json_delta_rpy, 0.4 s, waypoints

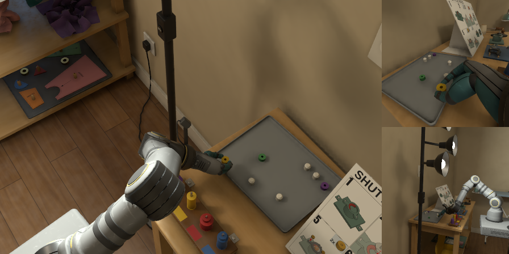R 550 44 59, 74 7 -67, 9 -100 0, 8, tips 13 23 104, 13 52 105, 6 37 57. Base. Camera 33 -413 1214, 37 43 -83, 76 -66 0

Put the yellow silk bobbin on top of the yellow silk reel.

{"arm": {"position": {"x": -96.2, "y": -17.5, "z": 48.7}, "rotation": {"roll": -0.3, "pitch": 0.1, "yaw": -12.7}, "grip": 0.00, "thumb": {"thumb_x": 0.9, "thumb_y": 9.4, "thumb_z": -1.8}, "index": {"index_x": 1.2, "index_y": -8.7, "index_z": -2.7}, "middle": {"middle_x": 0.0, "middle_y": 0.4, "middle_z": -3.0}}, "base": {"forward": 0.1, "left": -0.1, "turn_left": 0.0}}
